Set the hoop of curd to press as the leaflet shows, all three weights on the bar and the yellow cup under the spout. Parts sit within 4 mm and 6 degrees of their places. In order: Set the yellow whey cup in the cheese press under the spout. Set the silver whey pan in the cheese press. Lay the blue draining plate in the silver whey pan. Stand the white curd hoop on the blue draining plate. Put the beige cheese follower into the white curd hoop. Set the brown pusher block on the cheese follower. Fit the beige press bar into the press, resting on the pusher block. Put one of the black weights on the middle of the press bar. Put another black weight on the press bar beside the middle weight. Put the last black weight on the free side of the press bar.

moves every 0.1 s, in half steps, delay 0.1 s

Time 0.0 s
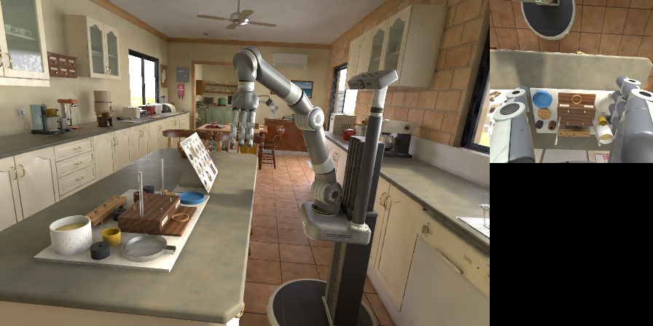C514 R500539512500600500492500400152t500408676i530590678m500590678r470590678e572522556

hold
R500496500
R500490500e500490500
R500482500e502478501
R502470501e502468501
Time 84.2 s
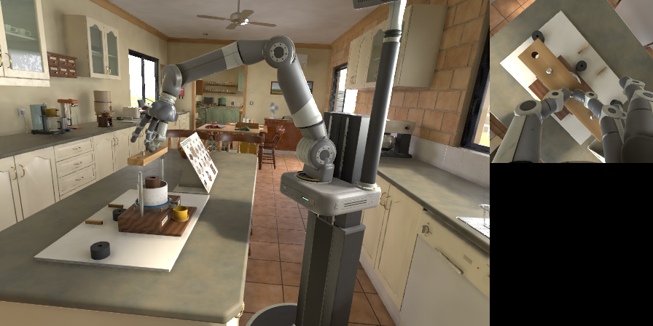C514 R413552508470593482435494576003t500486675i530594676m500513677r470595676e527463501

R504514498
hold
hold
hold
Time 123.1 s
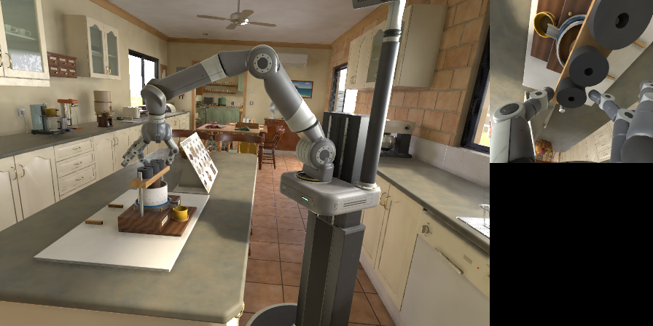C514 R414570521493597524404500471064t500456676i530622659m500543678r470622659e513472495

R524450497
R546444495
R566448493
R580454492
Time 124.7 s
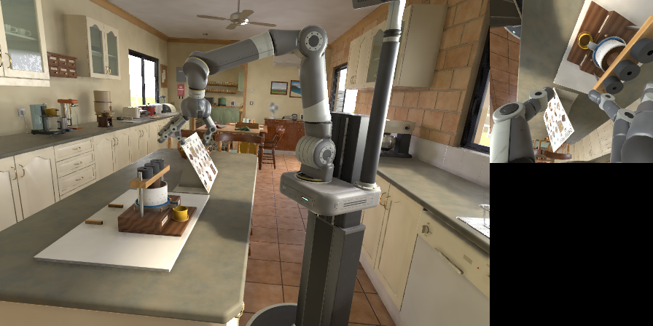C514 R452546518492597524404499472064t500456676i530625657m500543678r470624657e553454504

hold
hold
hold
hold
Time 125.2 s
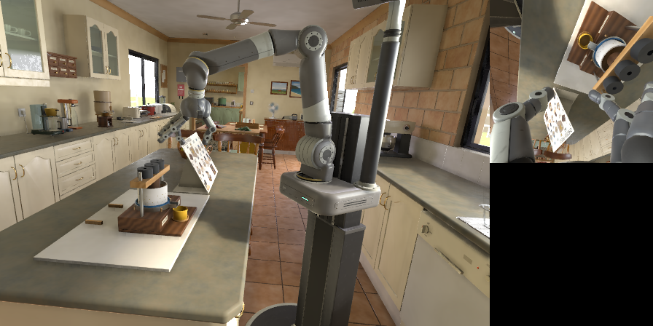C514 R452546518492597524404499472064t500456676i530625657m500543678r470624657e553454504

done
